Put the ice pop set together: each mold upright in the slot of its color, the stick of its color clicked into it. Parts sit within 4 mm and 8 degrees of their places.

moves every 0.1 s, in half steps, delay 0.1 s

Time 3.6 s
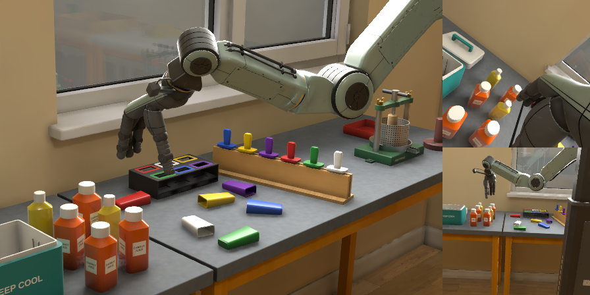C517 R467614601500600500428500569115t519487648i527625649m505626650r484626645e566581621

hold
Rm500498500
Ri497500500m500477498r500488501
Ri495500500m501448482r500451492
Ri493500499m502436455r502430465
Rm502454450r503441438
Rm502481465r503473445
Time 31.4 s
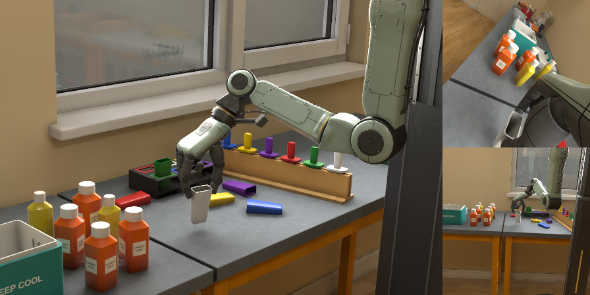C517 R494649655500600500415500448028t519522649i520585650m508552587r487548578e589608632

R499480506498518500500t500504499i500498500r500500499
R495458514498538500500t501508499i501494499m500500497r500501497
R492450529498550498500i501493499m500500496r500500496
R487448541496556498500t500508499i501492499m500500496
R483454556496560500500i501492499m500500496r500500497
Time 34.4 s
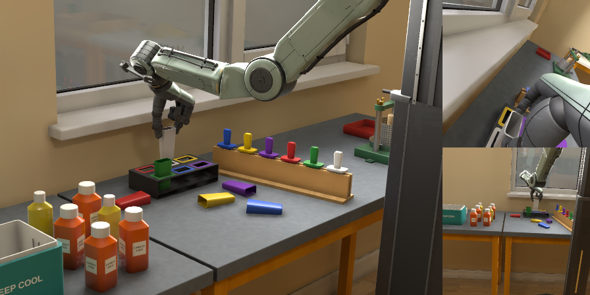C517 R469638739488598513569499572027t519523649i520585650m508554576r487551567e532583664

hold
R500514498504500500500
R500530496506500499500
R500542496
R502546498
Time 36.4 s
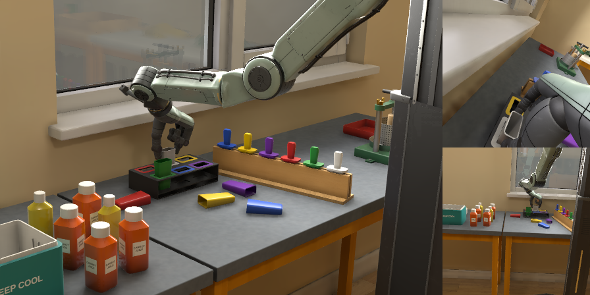C517 R469653739488598516569497572030t519521649i520587650m508554576r487551567e531582664

R502494498t500494500i500508500m500499504r500499504
R500480500t500493500i500509500m500499507r500497507
R502468498500498500500t500496500m500500507r500498509
R519464486498494496500t500499500m499500507r500499507
R540468471494488495500m499500507r500500505
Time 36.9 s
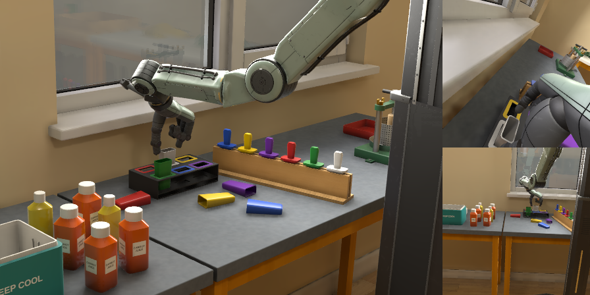C517 R471646738489598515568496574040t519515649i520596650m508553584r487549576e534586662

R559484457491484491500r500500503
R572500448491480489500m500500503
R575508443491478487500
R577512441489476487500
R579516439489476485500
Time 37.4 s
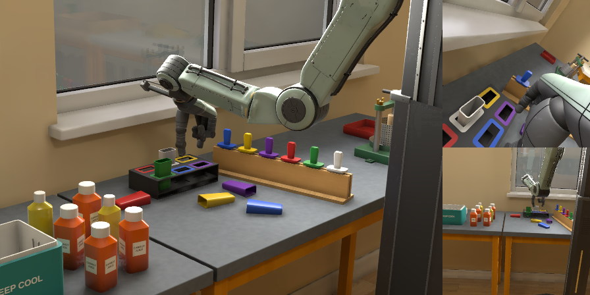C517 R490645723497600505552498586040t519515649i520596650m508553589r487549579e554599651

R579518439491476485500
R579518441493476485500
R579518441493476485500
R577520439492478483500
R575524439492478483500
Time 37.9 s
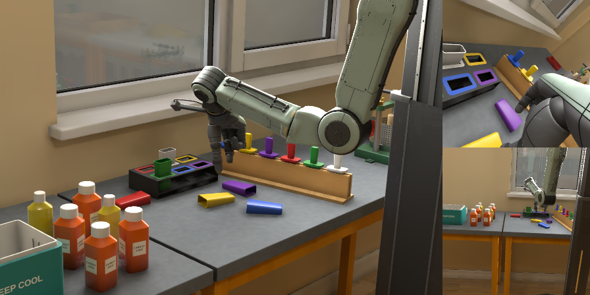C517 R512650705511599498530498595040t519515649i520596650m508553589r487549579e576607638

R573528442495476484500
R570532446495478484500
R556534455497482486500
R539536469497484488500
R521526484
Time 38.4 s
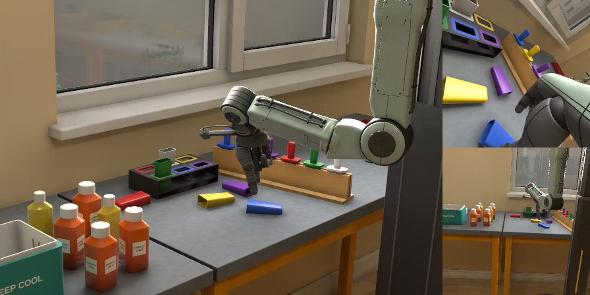C517 R529659692525597498511499599040t519515649i520596650m508553589r487549579e595608629

R506510496498498498500
hold
hold
R484512501t500501500i500499500
R468526503t500505500i500496500
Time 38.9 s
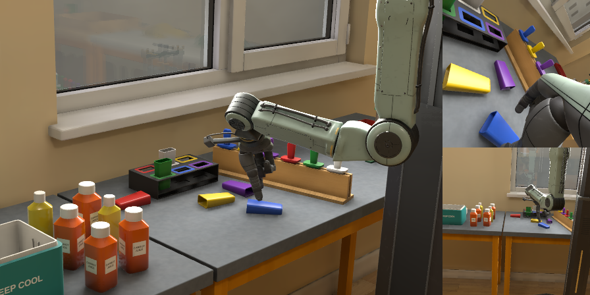C517 R529661691526597497510500600040t519515649i520596650m508553589r487549579e595608629

R474534502i500495500
R486536501t500505500i500495500
R496532500t500504500i500495500
R500524498t500504500i500494500
R502514498t500504500i500494500
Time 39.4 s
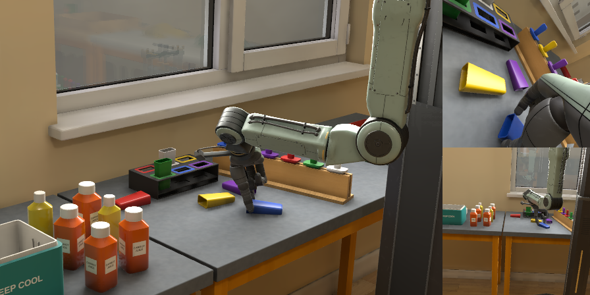C517 R525670692526597497510500600029t519522649i520589650m508553589r487549579e591608631

Rt500504500i500494500
Rt501500500i500498500
Rt501501499i500498499m500500499r500500499
R500498500m500500498
R502480500r500500498
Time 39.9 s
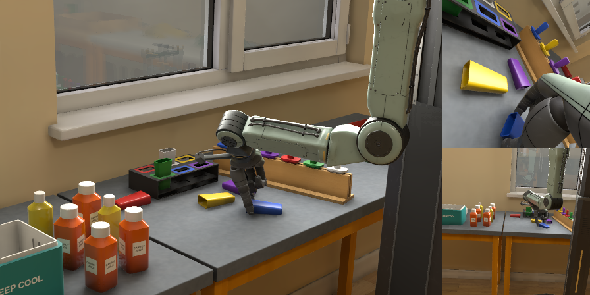C517 R525671692526597497510500600027t520523648i520586650m508553588r487549579e591608631

R504458500t500501500
R510436499m500500499
R518424498
R520428498
R520442498
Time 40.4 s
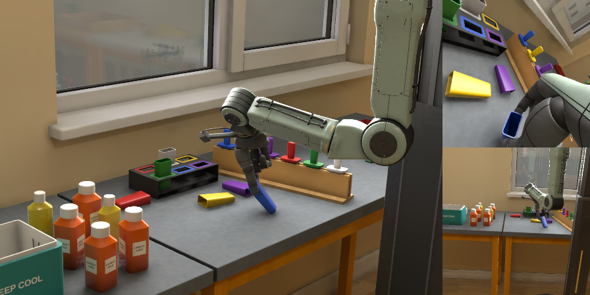C517 R529654691525597497510500600028t520522648i520586650m508553587r487549577e594608629

R512468499
R504490502
hold
hold
R481480514502510502500t499504500i500498500
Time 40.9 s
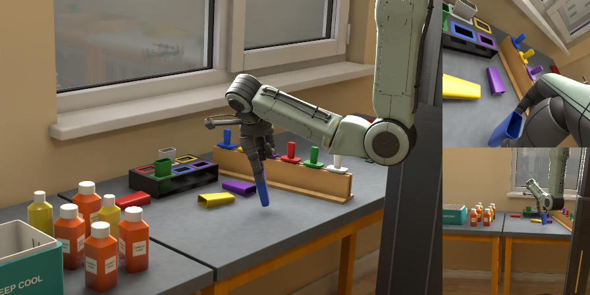C517 R530649691525597497510500600028t520522648i520586650m508553587r487549577e595608629

R460462527502518504500t500508499i501494499m500500498r500500498
R441462541503524506500t500508499i501493499m500500496r500500497
R430468552503526508500i501492499r500500497
R424470555503526508500m500500496r500500497
R426474554505526508500m500500496r500501497
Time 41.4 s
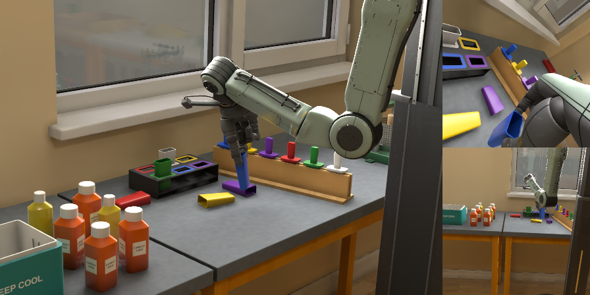C517 R514640703519598495532499595026t519524648i520586650m508553582r487549574e572606640

R426478554507526509500r500501497
R424480555507526509500m500500496r500501497
R424482555507528507500
R424486555507526507500m500501497r500501497
R424490555507524507500
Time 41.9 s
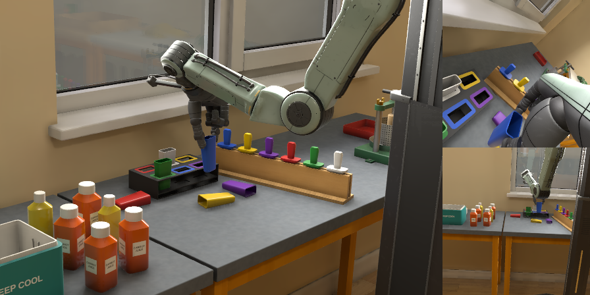C517 R493635719511599497555497583026t519524648i520586650m508553577r487550569e548596653

R430496550507524507500
R447508537505518508500
R468518523504512506500
R487514509
R498504500
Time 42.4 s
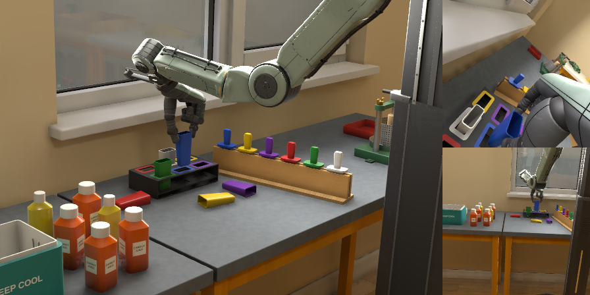C517 R480638728506600499568496574026t519524648i520585650m508554576r487551568e534585662

hold
hold
R500514500502502504500
R502528500505502508500
R504538498
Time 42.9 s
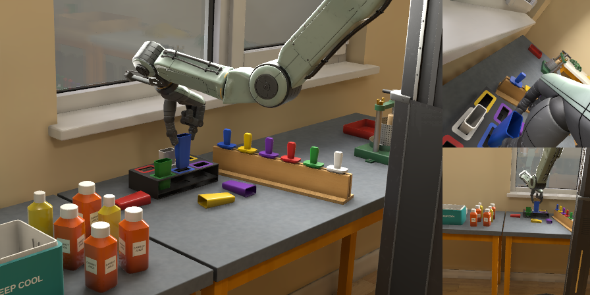C517 R480641728503600501568497573026t519524648i520585650m508554576r487551568e536587661

R502542498502500502500
R500540500
R500534500
R500520500
hold
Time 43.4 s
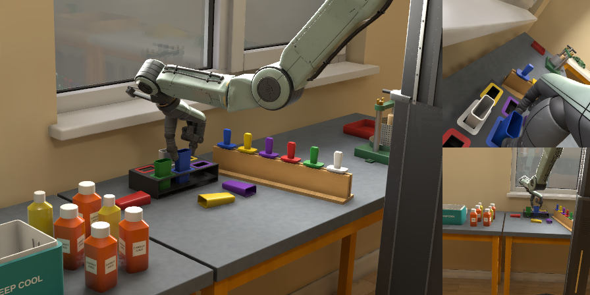C517 R480650728503600502568497573026t519524648i520585650m508554576r487551568e536587660

hold
R500498500
Rt501506499i501495499r500501500
R500504500t500502500i500498500
R500506500t500499500i500501500r500499500
